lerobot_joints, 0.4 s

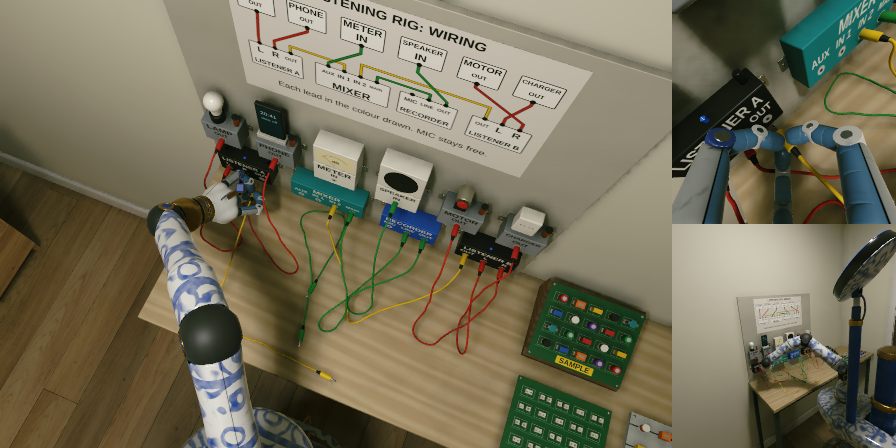R joints -29 45 20 82 100 -62 76, 646 278 112, 73 -34 -60, -68 -35 -64, 6, tips 0 -8 130, 12 4 134, -11 5 134. Torso joints 461. Base. Camera 199 -93 1282, 35 13 -93, 38 -92 1
{"j1.pos": -29.4, "j2.pos": 45.1, "j3.pos": 19.7, "j4.pos": 82.0, "j5.pos": 100.1, "j6.pos": -61.9, "j7.pos": 76.0, "grip.pos": 4, "thumb_x.pos": 0.0, "thumb_y.pos": -8.2, "thumb_z.pos": 129.9, "index_x.pos": 11.8, "index_y.pos": 3.7, "index_z.pos": 133.6, "middle_x.pos": -11.4, "middle_y.pos": 4.9, "middle_z.pos": 133.7, "t1.pos": 461.4, "forward.pos": 0.0, "left.pos": 0.0, "turn_left.pos": 0.0}

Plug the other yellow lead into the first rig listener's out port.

{"j1.pos": -31.6, "j2.pos": 47.4, "j3.pos": 17.8, "j4.pos": 79.7, "j5.pos": 98.3, "j6.pos": -64.8, "j7.pos": 80.7, "grip.pos": 0, "thumb_x.pos": 0.0, "thumb_y.pos": -9.9, "thumb_z.pos": 131.4, "index_x.pos": 7.7, "index_y.pos": 3.8, "index_z.pos": 131.6, "middle_x.pos": -7.4, "middle_y.pos": 3.9, "middle_z.pos": 131.8, "t1.pos": 461.4, "forward.pos": 0.0, "left.pos": 0.0, "turn_left.pos": 0.0}
